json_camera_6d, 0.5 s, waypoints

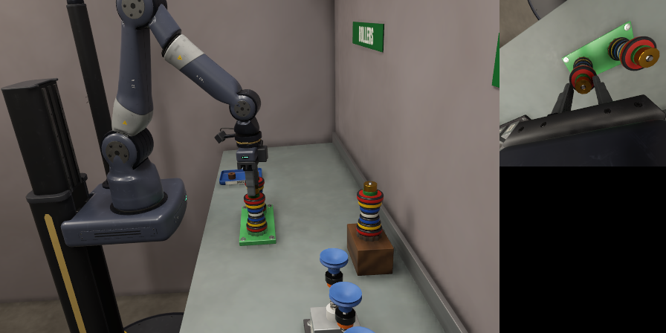R 9 56 1053, 9 93 36, 19 -37 91, 40. Base. Camera 580, -9 -93 -36
{"arm": {"position": [0.009, 0.056, 1.053], "rotation": [-0.978, 0.014, 0.207, 0.188, -0.367, 0.911], "gripper": 0.040}, "base": [0.000, 0.000, 0.000]}

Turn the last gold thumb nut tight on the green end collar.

{"arm": {"position": [0.009, 0.056, 1.053], "rotation": [-0.614, 0.334, -0.715, -0.784, -0.153, 0.602], "gripper": 0.040}, "base": [0.000, 0.000, 0.000]}
